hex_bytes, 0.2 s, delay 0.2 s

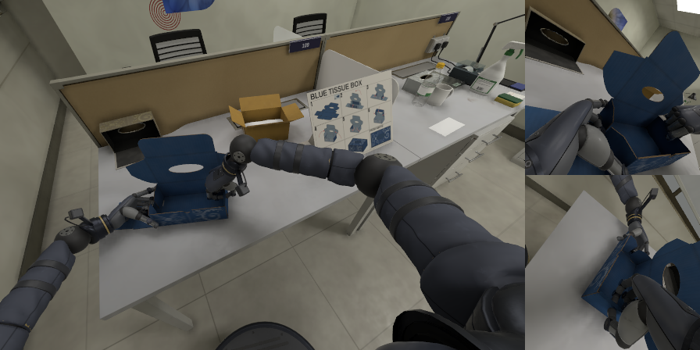R -121 556 406, 13 98 16, -98 15 -12, 0, tips 19 38 106, 21 56 106, 7 45 63, -10 43 56, -22 42 51. L -334 571 381, 94 29 16, 16 2 -99, 90, tips 14 21 119, 23 -124 115, 6 -43 74, -9 -40 66, -20 -39 58. Base. Head -12 48. Camera 607, 0 74 67, 100 0 0

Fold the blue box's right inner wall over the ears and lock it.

7FF80C80B6DC7FF806FFF7FD7CB8257FB82A82A8008008008058077F0800800800800800800800800800198800800800800800800800800800800800800800800800800800800800800
